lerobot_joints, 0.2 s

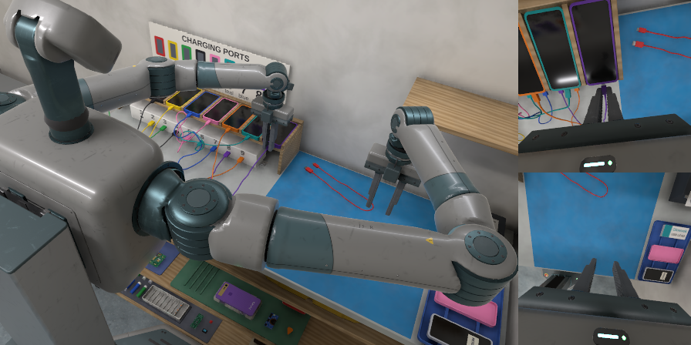R joints 97 77 -92 111 93 -94 35, 498 -489 1098, 0 0 -100, -1 -100 0, 40. L joints 79 -2 -83 59 78 -91 59, 690 -81 982, -1 0 -100, -1 -100 0, 11. Torso joints 808. Base. Camera -280 -501 1839, 66 31 -68, 47 -88 6
{"right_j1.pos": 96.7, "right_j2.pos": 76.8, "right_j3.pos": -92.2, "right_j4.pos": 111.2, "right_j5.pos": 92.7, "right_j6.pos": -93.6, "right_j7.pos": 34.8, "right_grip.pos": 31, "left_j1.pos": 79.2, "left_j2.pos": -1.5, "left_j3.pos": -83.1, "left_j4.pos": 58.6, "left_j5.pos": 77.7, "left_j6.pos": -90.5, "left_j7.pos": 58.9, "left_grip.pos": 8, "t1.pos": 808.1, "forward.pos": 0.0, "left.pos": 0.0, "turn_left.pos": 0.0}

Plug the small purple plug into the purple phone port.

{"right_j1.pos": 96.6, "right_j2.pos": 76.5, "right_j3.pos": -92.2, "right_j4.pos": 110.8, "right_j5.pos": 92.7, "right_j6.pos": -93.5, "right_j7.pos": 34.6, "right_grip.pos": 31, "left_j1.pos": 79.5, "left_j2.pos": -2.6, "left_j3.pos": -83.0, "left_j4.pos": 55.3, "left_j5.pos": 77.3, "left_j6.pos": -89.8, "left_j7.pos": 56.9, "left_grip.pos": 4, "t1.pos": 808.0, "forward.pos": 0.0, "left.pos": 0.0, "turn_left.pos": 0.0}
